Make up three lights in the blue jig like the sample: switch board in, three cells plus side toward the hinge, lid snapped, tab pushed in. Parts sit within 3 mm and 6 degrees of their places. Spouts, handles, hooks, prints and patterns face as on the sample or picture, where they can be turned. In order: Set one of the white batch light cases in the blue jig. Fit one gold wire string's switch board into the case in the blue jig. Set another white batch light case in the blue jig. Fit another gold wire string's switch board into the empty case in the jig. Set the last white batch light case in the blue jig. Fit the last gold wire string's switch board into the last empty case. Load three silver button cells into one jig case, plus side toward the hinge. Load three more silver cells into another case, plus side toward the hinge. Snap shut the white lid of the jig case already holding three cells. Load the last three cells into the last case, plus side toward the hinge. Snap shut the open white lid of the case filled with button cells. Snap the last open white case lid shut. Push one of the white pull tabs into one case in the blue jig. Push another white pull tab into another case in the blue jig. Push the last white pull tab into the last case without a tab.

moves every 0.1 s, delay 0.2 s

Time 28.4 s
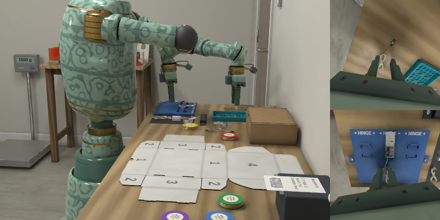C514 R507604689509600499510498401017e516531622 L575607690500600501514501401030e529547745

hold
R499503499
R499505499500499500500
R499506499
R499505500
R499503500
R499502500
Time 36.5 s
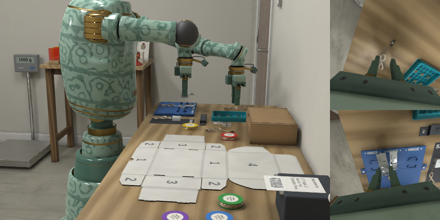C514 R520600696499600499494499400022e517531629 L575607690500600501514501401030e529547745

hold
R500501500
hold
hold
hold
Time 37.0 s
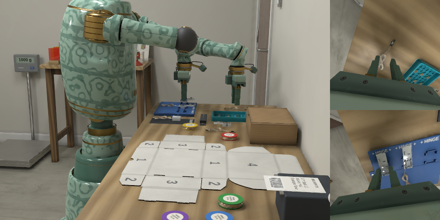C514 R520604701500600500486500401022e517533631 L575607690500600501514501401030e529547745

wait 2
R500501499
R500503499499500501500
R500505500 L499501502
R500507500 L499504505499500500500
R499507500 L499509505
R499504500 L500512502
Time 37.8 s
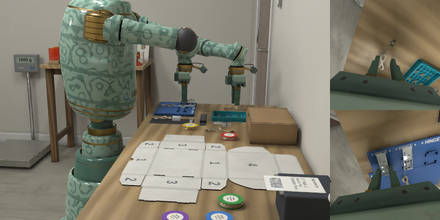C514 R521607701499600499486499401022e516534632 L575608691500600500514500401030e529547746

R500502500 L500510500
R500501500500500500510 L499506499
R500501500500500500508
hold
R499499500
